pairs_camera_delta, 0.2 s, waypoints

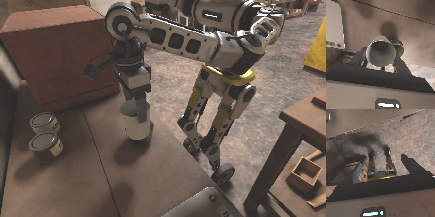R -23 -333 743, 3 78 62, -49 -53 69, 110. L -72 -1 470, 3 79 61, -49 -52 70, 76. Camera 484, -3 -78 -62

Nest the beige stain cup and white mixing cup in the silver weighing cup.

R: position x=+0 y=+0 z=+0 | L: position x=-8 y=-28 z=+37 rotation rx=+0.3 ry=+0.1 rz=-0.1 grip=-3
